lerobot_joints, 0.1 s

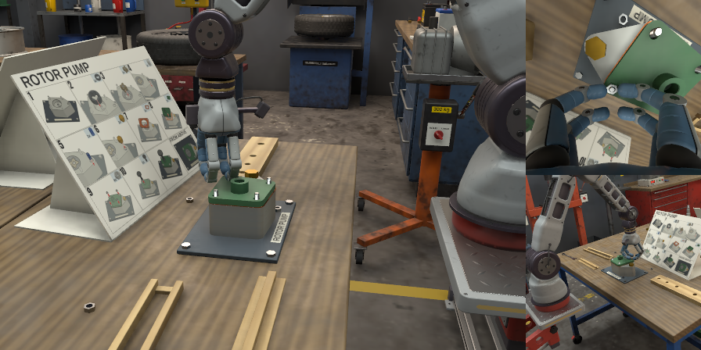R joints 0 24 117 0 38 -117, 786 -3 75, 1 0 -100, -45 89 -1, 13, tips 18 -15 131, 18 13 130, -18 13 130, -18 -13 130. Torso joints 344. Base. Camera 554 849 405, 16 -92 -34, -98 -18 1
{"j1.pos": 0.3, "j2.pos": 24.5, "j3.pos": 116.7, "j4.pos": 0.1, "j5.pos": 38.0, "j6.pos": -117.4, "grip.pos": 10, "thumb_x.pos": 18.0, "thumb_y.pos": -15.1, "thumb_z.pos": 130.6, "index_x.pos": 18.4, "index_y.pos": 13.5, "index_z.pos": 130.4, "middle_x.pos": -18.4, "middle_y.pos": 13.2, "middle_z.pos": 130.3, "ring_x.pos": -18.4, "ring_y.pos": -13.3, "ring_z.pos": 130.2, "t1.pos": 344.2, "forward.pos": 0.0, "left.pos": 0.0, "turn_left.pos": 0.0}

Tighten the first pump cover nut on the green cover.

{"j1.pos": 0.7, "j2.pos": 24.6, "j3.pos": 116.6, "j4.pos": -0.1, "j5.pos": 38.0, "j6.pos": -106.6, "grip.pos": 0, "thumb_x.pos": 18.0, "thumb_y.pos": -4.1, "thumb_z.pos": 124.6, "index_x.pos": 18.4, "index_y.pos": -0.5, "index_z.pos": 122.4, "middle_x.pos": -18.4, "middle_y.pos": -0.8, "middle_z.pos": 122.3, "ring_x.pos": -18.4, "ring_y.pos": -0.3, "ring_z.pos": 122.2, "t1.pos": 344.2, "forward.pos": 0.0, "left.pos": 0.0, "turn_left.pos": 0.0}
